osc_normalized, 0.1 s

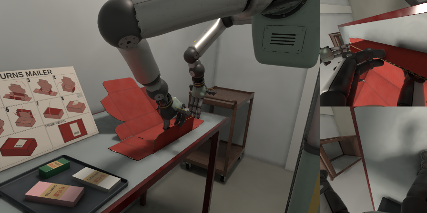R 425 -374 54, -4 -47 -88, 6 88 -48, 126, tips 0 -102 125, 23 97 133, 0 99 131, -23 99 130. L 388 -1 73, -4 -72 -69, 22 67 -71, 46, tips 0 77 144, 23 12 129, 0 14 133, -23 -74 147. Base. Camera -18 865 407, 48 -83 -28, -86 -51 6

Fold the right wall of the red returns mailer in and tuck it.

[0.000, 0.013, 0.033, 0.000, 0.000, 0.000, -1.00, 0.000, 0.000, 0.000, 0.000, 0.013, -0.011, 0.000, 0.007, -0.003, 0.000, 0.000, 0.000, 0.000, 0.000, 0.000, 0.000, 0.000, 0.000, 0.22, 0.000, 0.000, 0.000, 0.000, 0.000, 0.000, 0.000, 0.000, 0.000, 0.000, 0.000, 0.000, 0.000, 0.000, 0.000]
